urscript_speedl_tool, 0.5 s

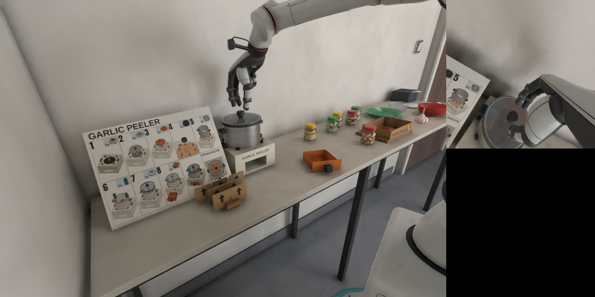R 52 201 828, -2 100 -1, -42 0 91, 53, tips 22 29 177, 34 103 178, 8 103 178, -15 58 85, -31 56 77. Base. Camera 463, -4 42 91, 100 8 0

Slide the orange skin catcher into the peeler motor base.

speedl(in_tool([-0.141, -0.126, -0.029, -0.06, 0.08, 0.96]), a=5)
rq_move(47)
set_thumb([0.000, -0.047, 0.000])
set_index([0.000, 0.048, 0.000])
set_middle([0.000, 0.049, 0.000])
set_ring([0.000, 0.002, 0.005])
set_little([0.001, 0.002, 0.012])
set_base([0.000, 0.000, 0.000])
